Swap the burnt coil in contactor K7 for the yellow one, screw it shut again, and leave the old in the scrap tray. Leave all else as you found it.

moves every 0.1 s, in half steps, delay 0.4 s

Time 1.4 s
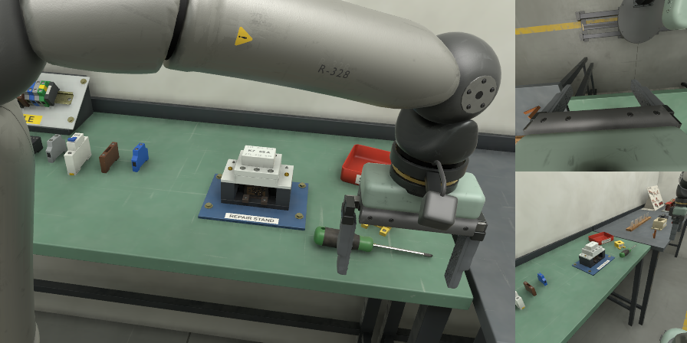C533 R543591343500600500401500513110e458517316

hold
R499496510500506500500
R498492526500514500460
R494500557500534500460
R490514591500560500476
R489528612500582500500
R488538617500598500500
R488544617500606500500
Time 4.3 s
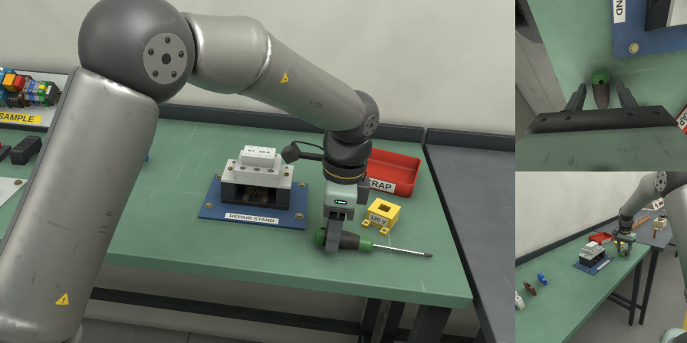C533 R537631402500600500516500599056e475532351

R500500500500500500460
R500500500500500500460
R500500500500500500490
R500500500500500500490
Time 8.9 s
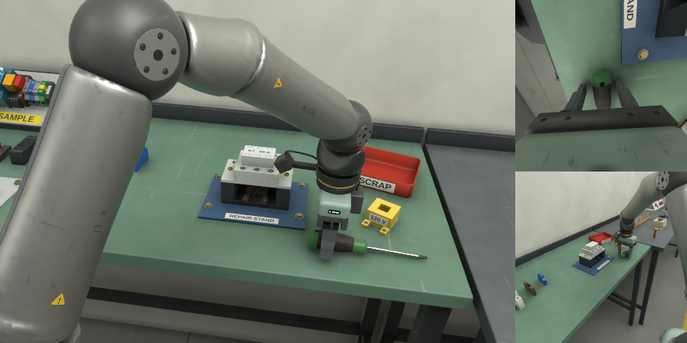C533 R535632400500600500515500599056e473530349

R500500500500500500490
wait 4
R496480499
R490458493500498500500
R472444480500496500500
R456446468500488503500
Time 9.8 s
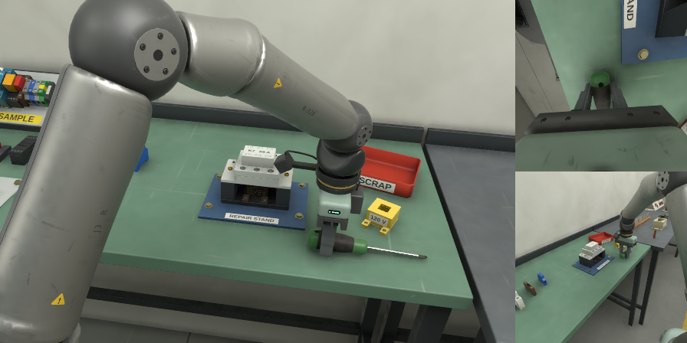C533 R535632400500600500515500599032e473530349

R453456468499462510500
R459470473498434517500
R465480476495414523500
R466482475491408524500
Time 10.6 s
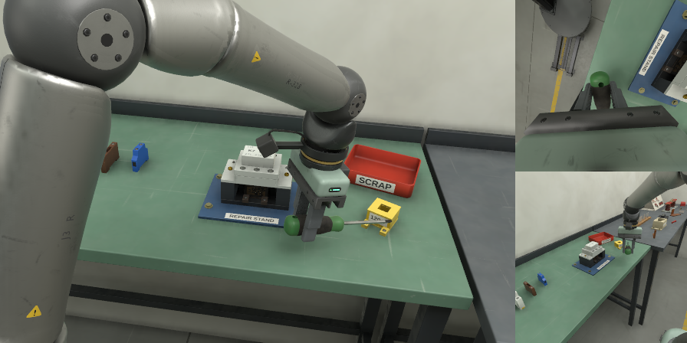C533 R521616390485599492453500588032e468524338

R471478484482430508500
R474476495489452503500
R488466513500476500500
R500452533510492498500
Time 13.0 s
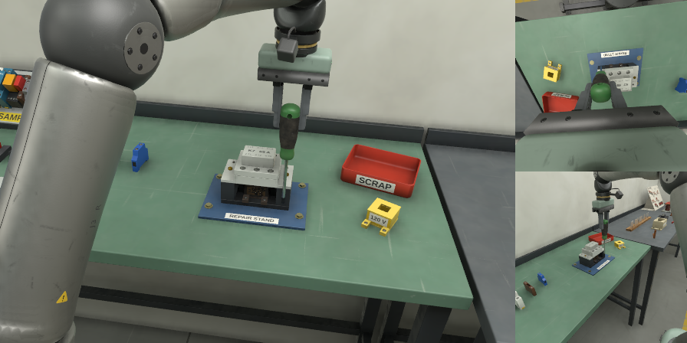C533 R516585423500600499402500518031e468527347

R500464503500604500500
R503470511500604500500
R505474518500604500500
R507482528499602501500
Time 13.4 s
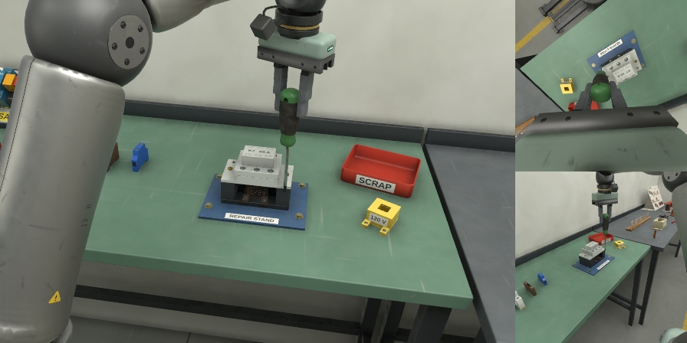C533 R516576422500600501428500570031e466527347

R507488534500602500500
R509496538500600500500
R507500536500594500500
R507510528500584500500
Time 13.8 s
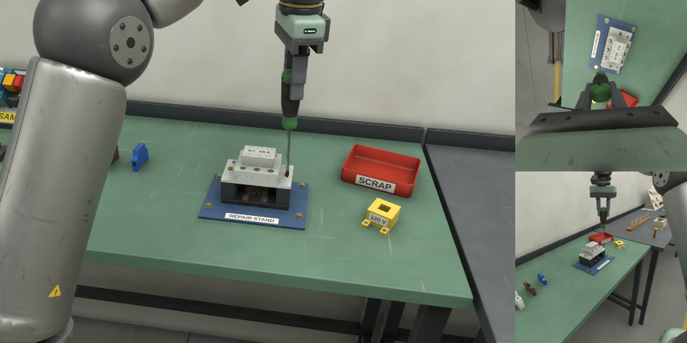C533 R517570426500600500499500600031e466530353

R502514515500578500500
R502512504501586499500
R500510503500598500500
R500508500500600500500
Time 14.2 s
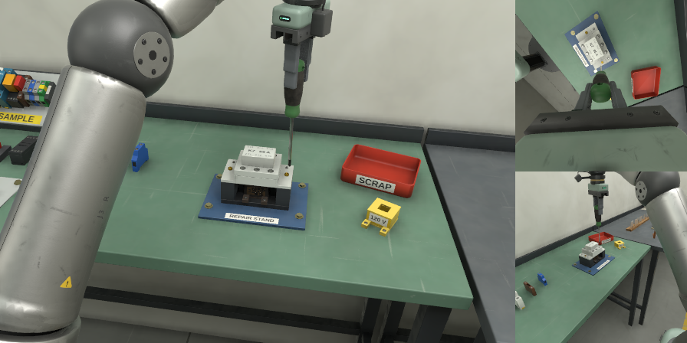C533 R519571433500600500564500577031e468536362

R500508500500596500500
R499504499500576500500
R500504500500554500500
R500504500500530500500
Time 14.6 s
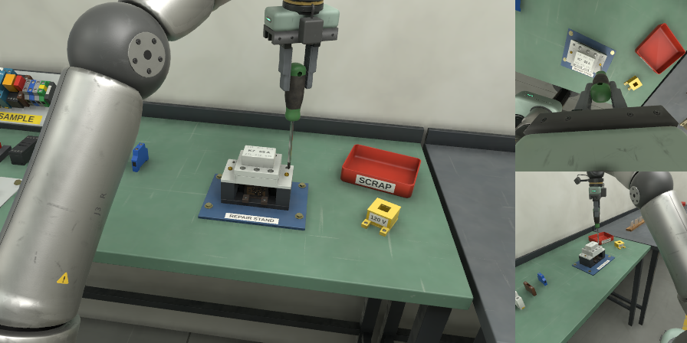C533 R519573434500600500599500517031e466537364

hold
hold
hold
R500498500500500500500
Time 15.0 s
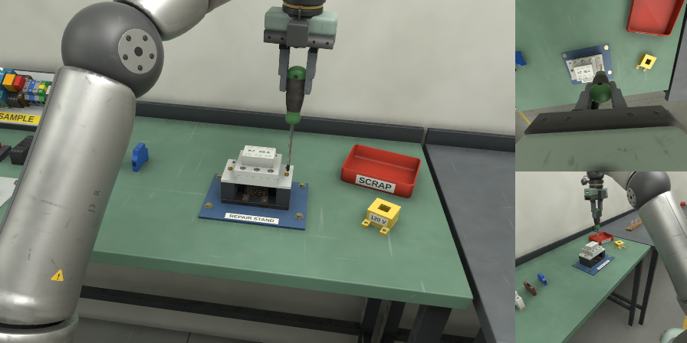C533 R519574434500600500597500474031e464537365

hold
hold
hold
R499502499
R499506499
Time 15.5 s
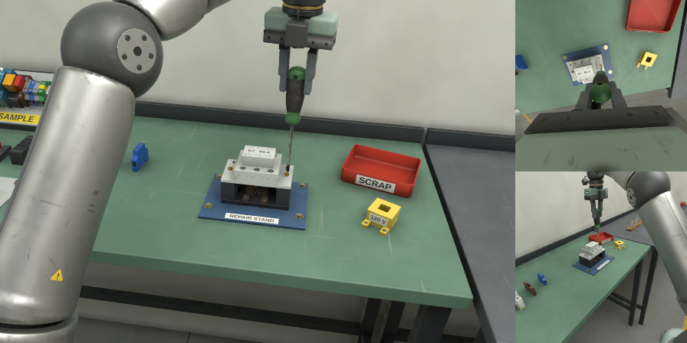C533 R519574434500600500596500474031e464537365

R499510499
R500514500
Re503496494
hold
hold
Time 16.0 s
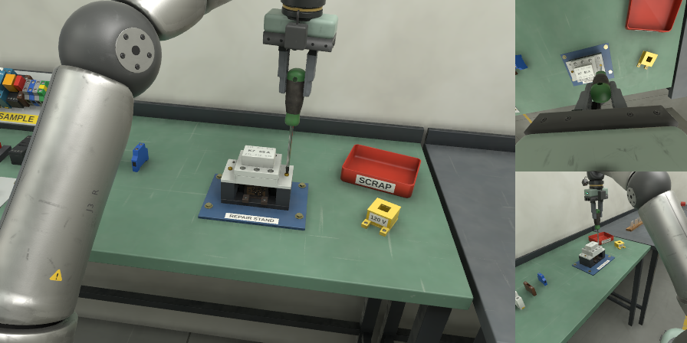C533 R519575434500600500596500474031e464536364

hold
R501506501500472500500
R500506503500442500500
R500506503500412500500
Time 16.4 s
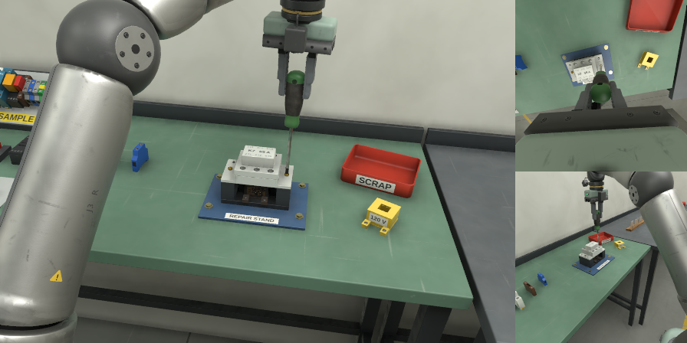C533 R518576434500600501597500474031e464536364

R500506503500392500500
R501506501500382500500
R501506501500382500500
R500506500500380500500
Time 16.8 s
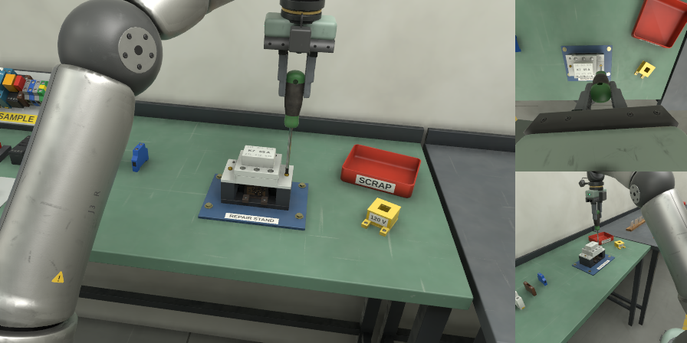C533 R518576434500600500599500513031e465536363

R499506501500380500500
R500506500500382500500
R501506501500380500500
R501506501500380500500
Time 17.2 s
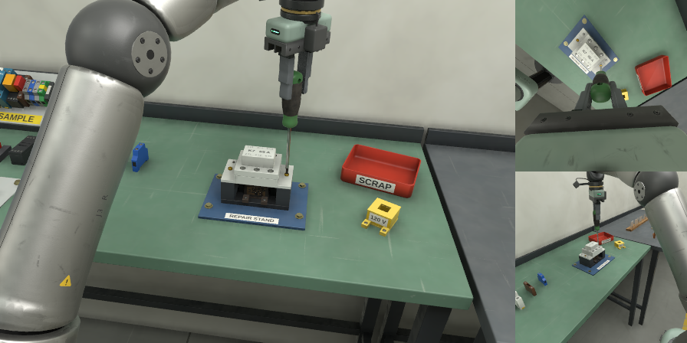C533 R518576434500600500552500585031e468535361

R500506500500382500500
R500506500503380500500
R501506499501380501500
R501506501500380500500
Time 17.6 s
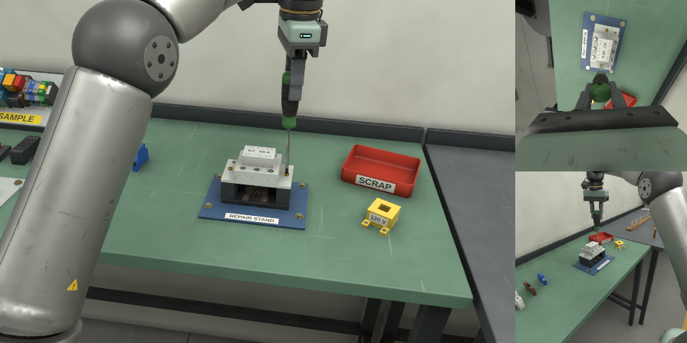C533 R518576434500600499466501594031e470535359

R501506501500380500500
R501506501501382501500
R503506500501382501500
R501506501501380501500
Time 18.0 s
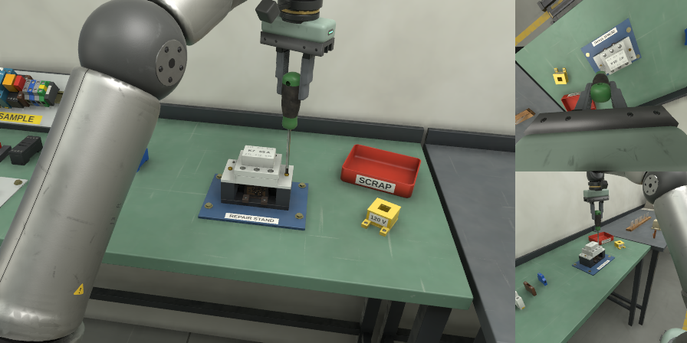C533 R518576433500600499405501532031e472534357

R501506501501380501500
R501506501501382501500
R501504501500394503500
R500498503499458501500
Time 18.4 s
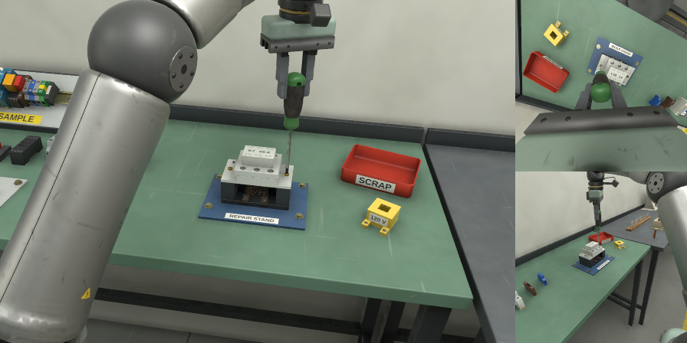C533 R518576433501600500416500446031e475534355

R499492501501530501500
R497490500501580501500
R499494501501606501500
R500500503500616500500
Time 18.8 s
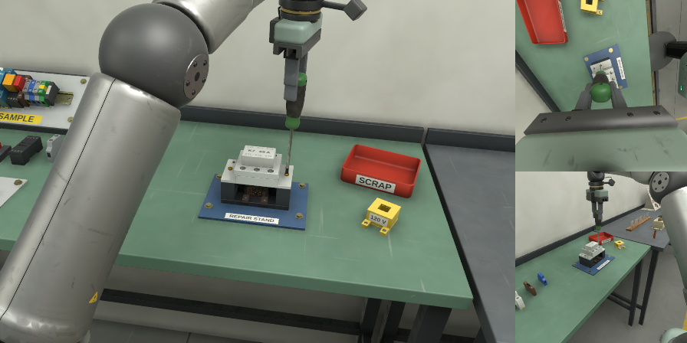C533 R518576433500600499465500406031e478535355

R499500499500618500500
R500500500500618500500
R500500500499618501500
R499500501499618501500
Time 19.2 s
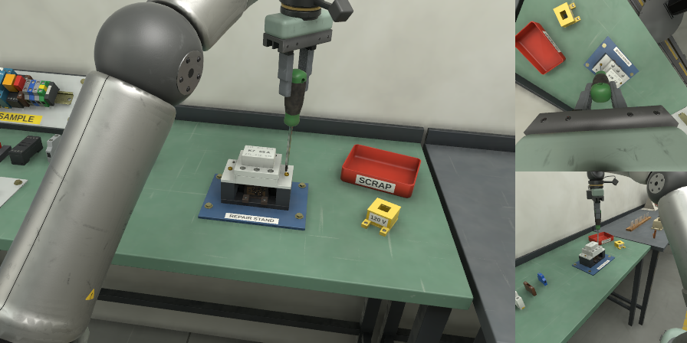C533 R518574434500600500412500453031e475535356

R500500503500618500500
R500500503500618500500
R500500503500618500500
R501500501500618500500
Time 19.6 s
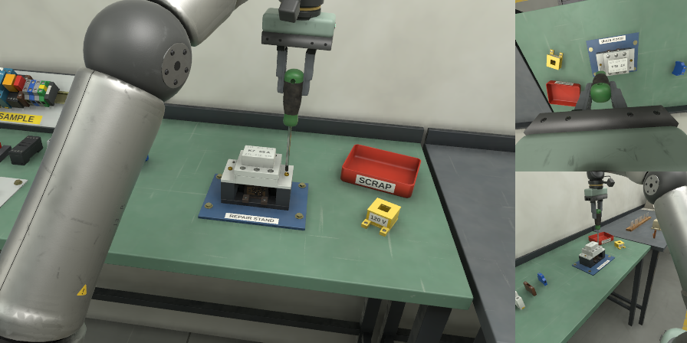C533 R518574434500600500408500540031e472535358

R501498501500618500500
R500498500500618500500e496502504
R500500500500618500500
R504500498500620500500
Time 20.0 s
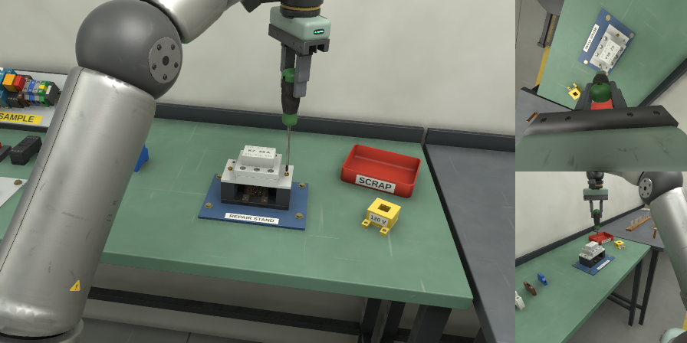C533 R518574434500600500474500596031e470535360

R503500500500618500500
R501500499500618500500
R501498499500618500500
R500500500500618500500
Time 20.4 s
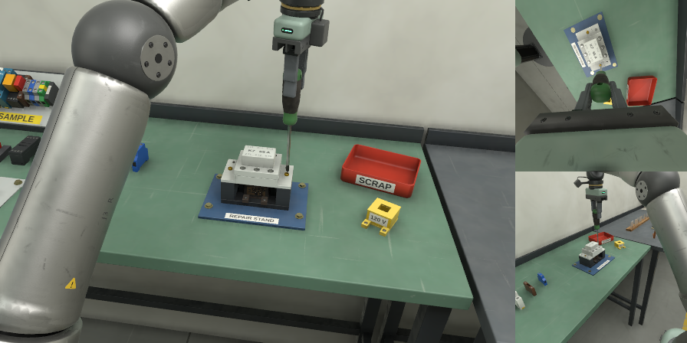C533 R518574434500600500559500580031e468536361

R500502500500610500500
R500508500500568500500
R501514499500524500500
hold
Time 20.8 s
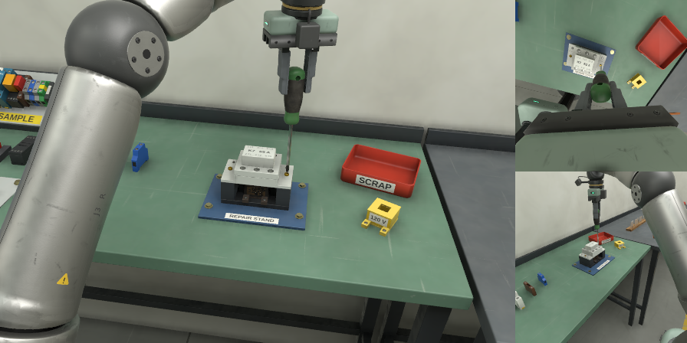C533 R518574434500600500600500504031e466536363

R500506500
hold
hold
R501506501500470500500
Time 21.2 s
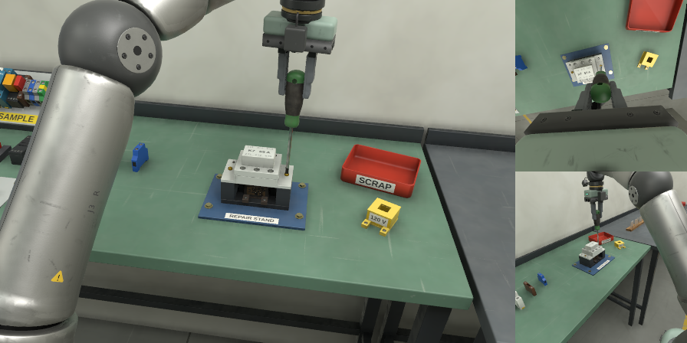C533 R518576434500600501596500473031e464536364

R501506501500438500500
R501506501500412500500
R500506503499392499500
R500506503499382499500
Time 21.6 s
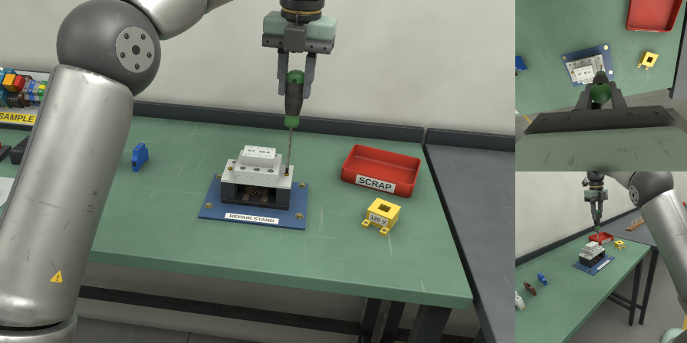C533 R518576434500600500598500482031e464536363

R501506501500380500500
R500506500500380500500
R500506500500380500500
R501506501500378500500
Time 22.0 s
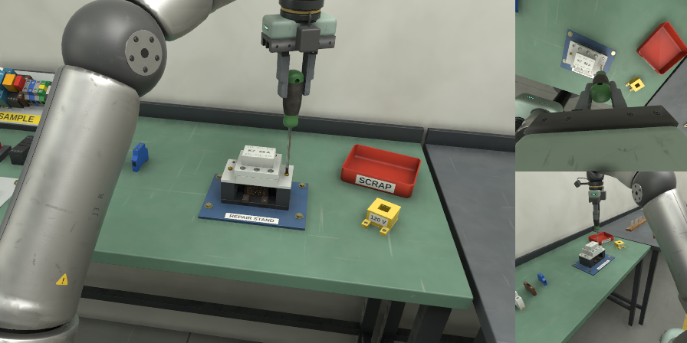C533 R518576434500600500584500554031e467536362

R501506501500378500500
R500506500501380499500
R500506500501380499500
R501506501500380500500
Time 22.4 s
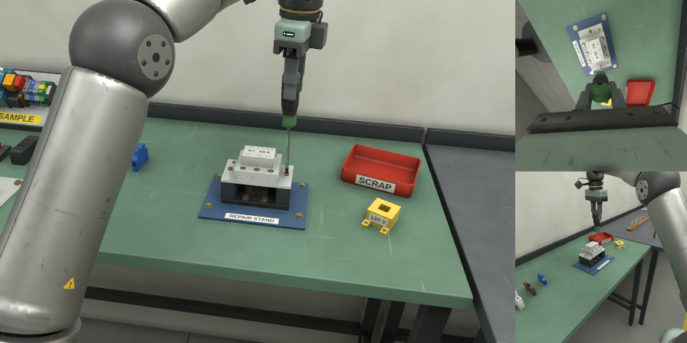C533 R518576434500600500511500599031e469535360

R501506501501378501500
R501506501503378500500
R501506501503380500500
R501506501501380501500
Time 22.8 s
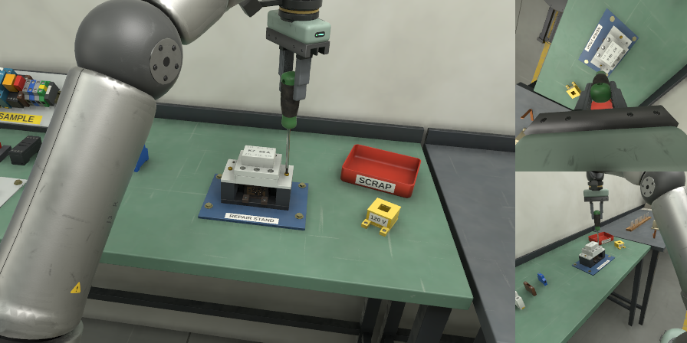C533 R517576434500600499429501571031e472535358

R501506501501380501500
R501506501501378501500
R501506501501378501500
R501506501501378501500
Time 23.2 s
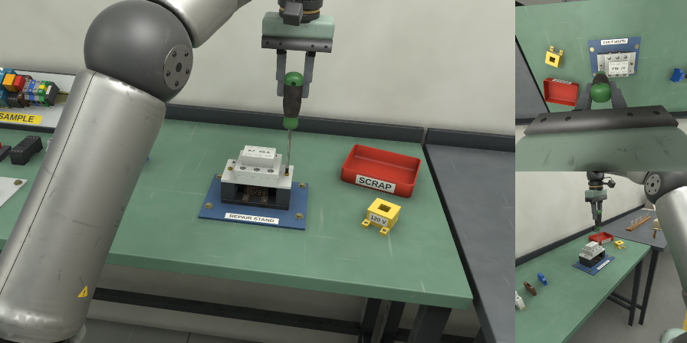C533 R518576433500600499401500489031e474534356

R500504503500392500500
R500498503500458500500
R499492501501530501500
R499490501501580501500
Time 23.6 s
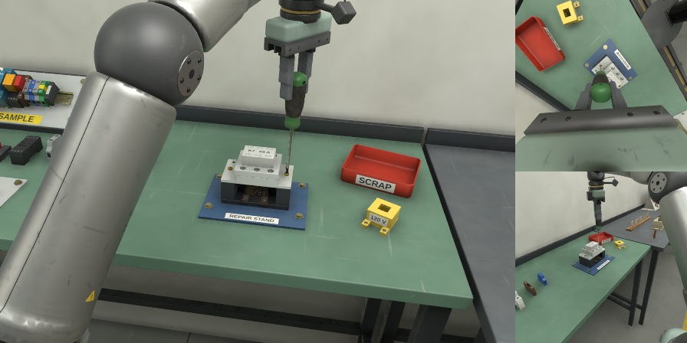C533 R518575433501600500447500415031e477535354

R499492501501606501500
R500498500500616500500
R497500500500618500500
R496500502500618500500
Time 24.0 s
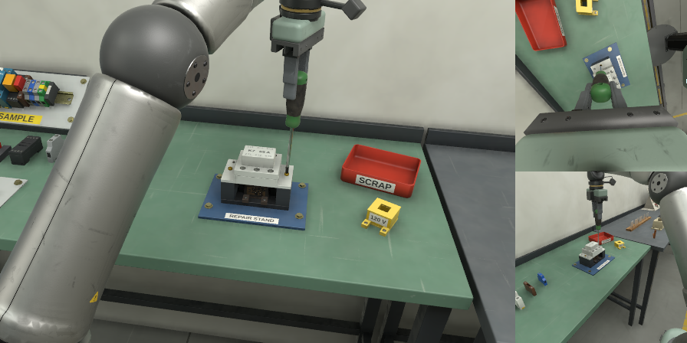C533 R518574433500600500440500420031e477535355

R499500501500618500500
R500500503500618500500
R501500501500618500500
R501500501500618500500
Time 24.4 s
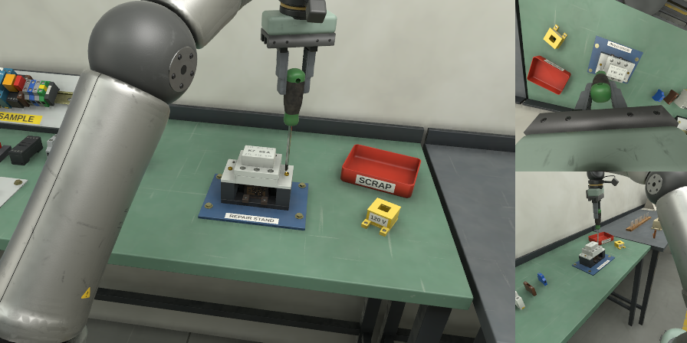C533 R518574434500600500400500496031e474535357

R500500500500618500500
R500500503500618500500e497502506
R501500501500618500500
R503500500501618501500
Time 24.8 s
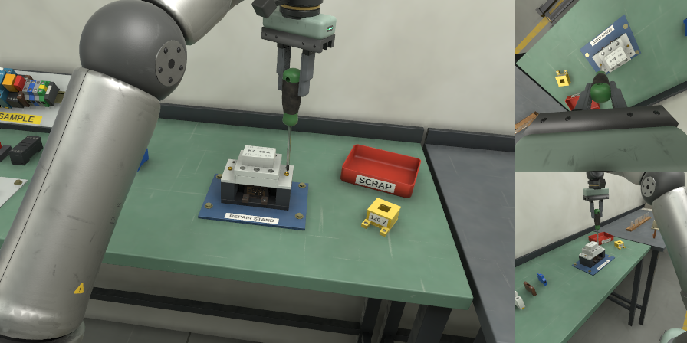C533 R518574434500600500435500576031e471535359

R500498500501618501500
R503498500500618500500
R501500501500618500500
R500500500500618500500
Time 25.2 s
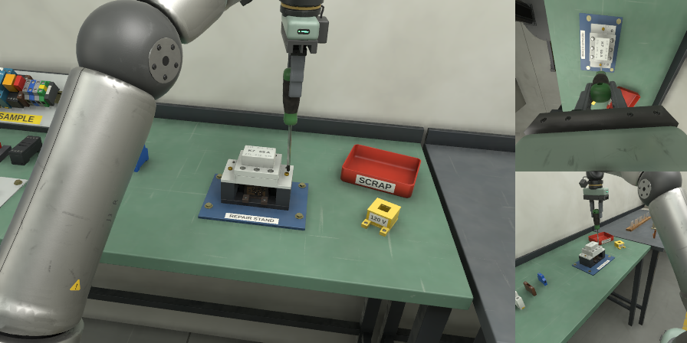C533 R518574434500600500518500598031e470535360

R501500499500618500500
R501500499500618500500
R501502499500610500500
R499508499500568500500
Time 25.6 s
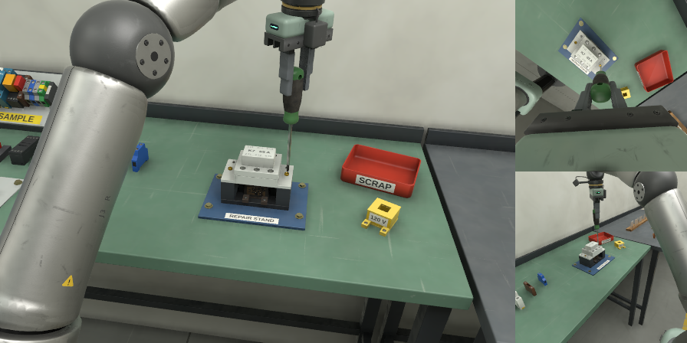C533 R518574434500600500588500547031e467536362

R501514499500524500500
R500510500
hold
hold
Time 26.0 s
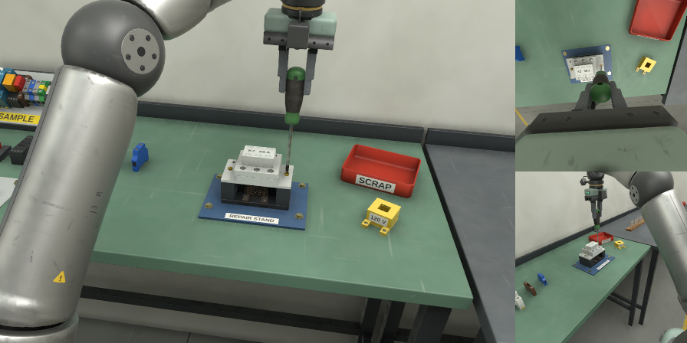C533 R518575434500600500597500475031e465536364

R501506501500472500500
R501506501500440500500
R500506503499412499500
R500506503499390499500
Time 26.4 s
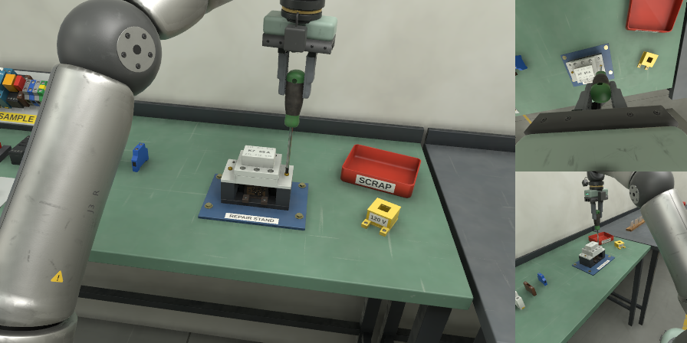C533 R518575434500600501596500474031e464536363

R501506501500380500500
R501506501500380500500
R500506500500380500500
R501506501500380500500
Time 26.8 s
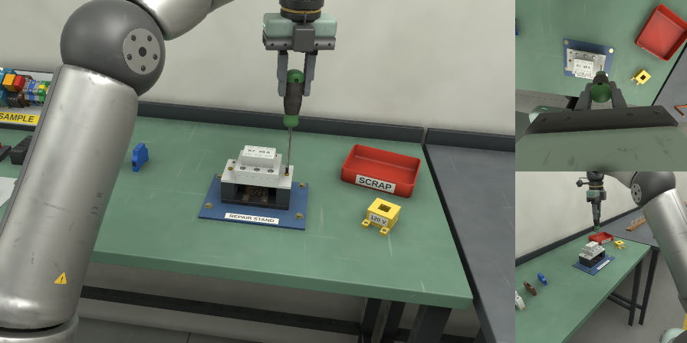C533 R518575434500600500594500534031e466536362

R501506501500380500500
R500506500501380499500
R500506500501380499500
R501506501501378499500
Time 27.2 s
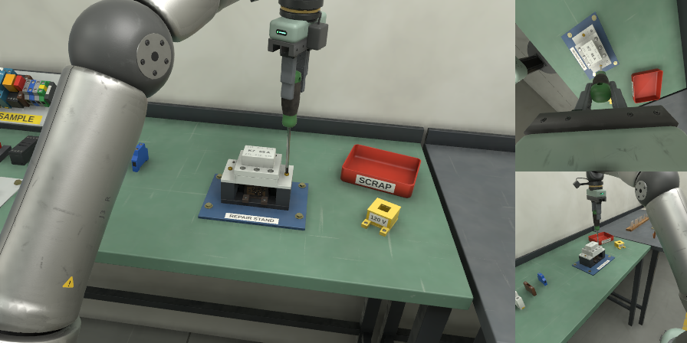C533 R518575434500600500532500595031e469535361

R501506501500380500500
R501506501501380501500
R501506501501378501500
R501506501503378500500
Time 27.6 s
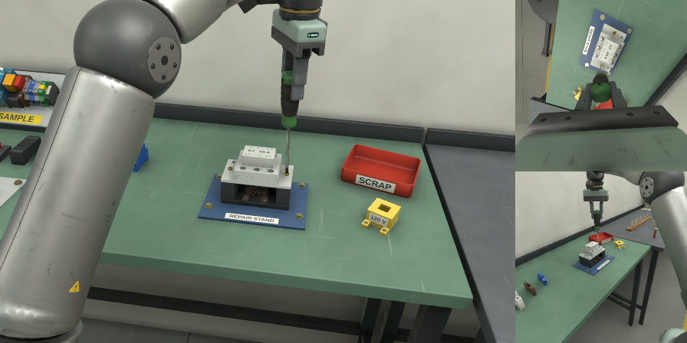C533 R517575434500600499446501584031e471535359

R501506501501380501500
R501506501501380501500
R501506501501380501500
R501506501501378501500
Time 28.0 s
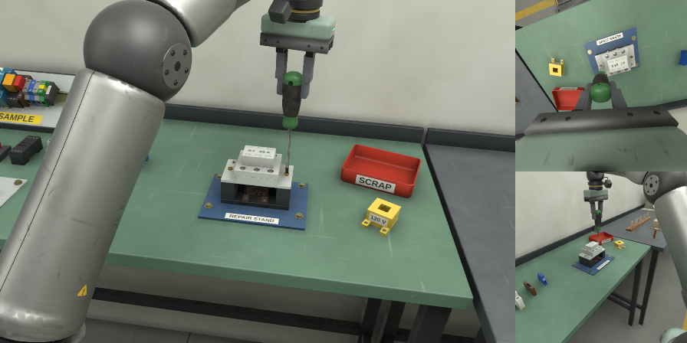C533 R518575433500600499401500511031e474534357

R503506503501378501500
R501504501501392501500
R500498503501458501500
R499492501500530500500
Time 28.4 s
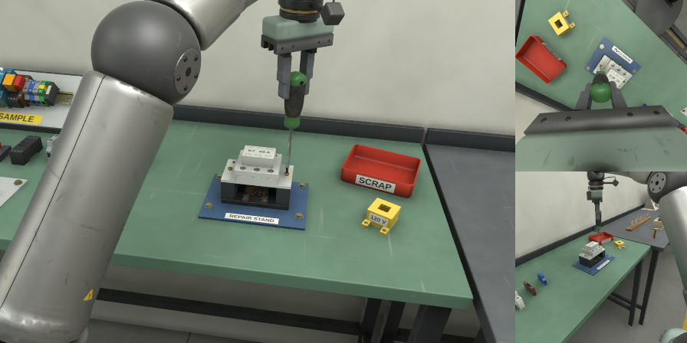C533 R518575433501600500430500429031e476534355

R497490503501580501500
R499492501501606501500
R500498500500616500500
R497500500500618500500
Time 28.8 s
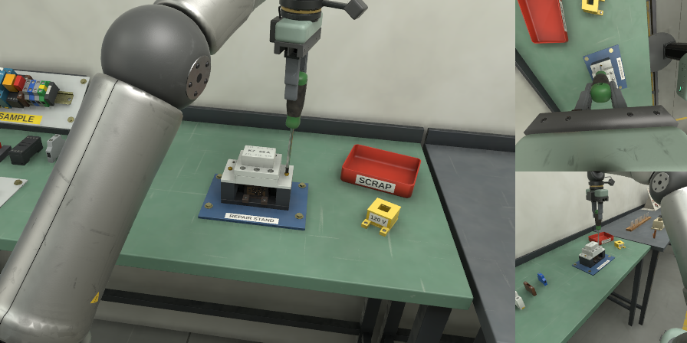C533 R518575433501600499455500411031e477535355

R497500500500618500500
R500500503500618500500
R500500503500618500500
R500500500500618500500
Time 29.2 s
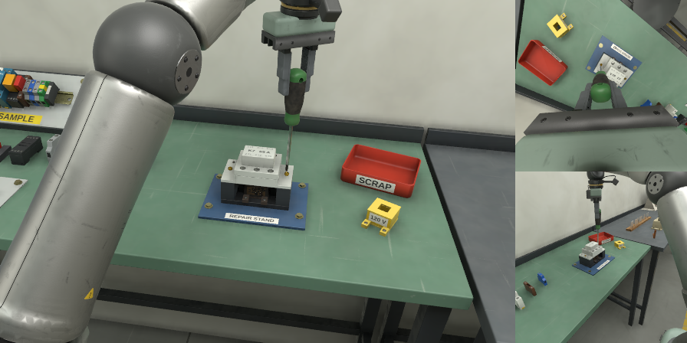C533 R518574434500600500403500474031e475535356

R500500500500618500500
R500500503500618500500
R501500501500618500500
R501500501500618500500e496502504
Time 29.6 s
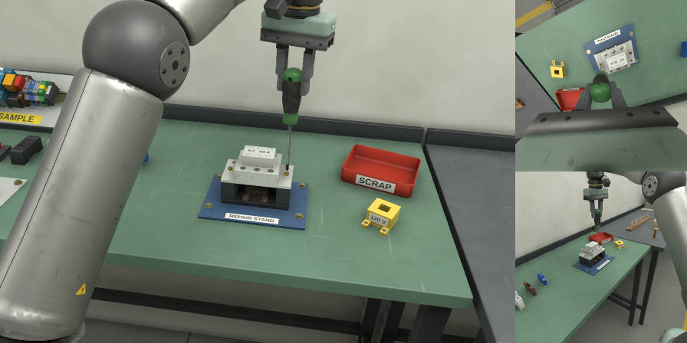C533 R518574434500600500419500559031e472535358

R500498500501618501500
R503500500500618500500
R501500501500618500500
R501500501500618500500
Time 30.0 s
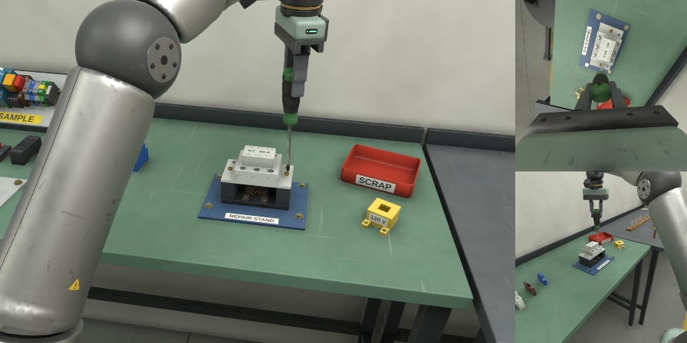C533 R518574434500600500496500600031e470535360

R501498499500618500500
R501500499500618500500
R501500499500618500500
R501502499500610500500
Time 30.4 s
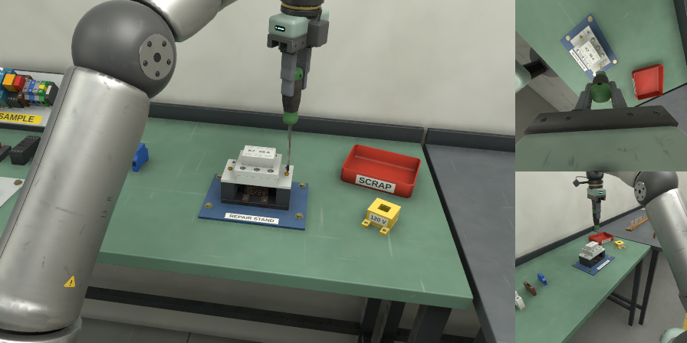C533 R518574434500600500576500566031e468536362

R500508500500568500500
R500514500499524499500
R500510500
R500506500500500500500
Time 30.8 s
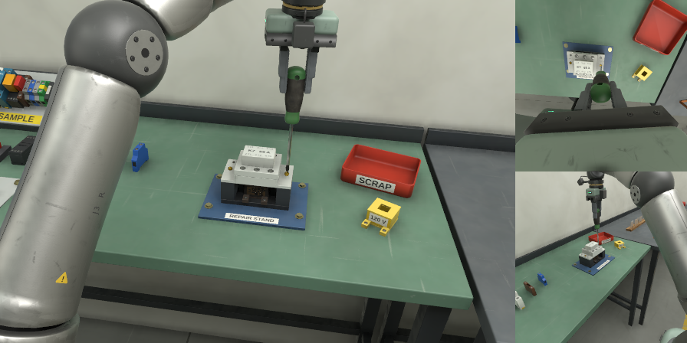C533 R518574434500600500599500484031e465536364

hold
hold
R501506501500472500500
R501506501500440500500
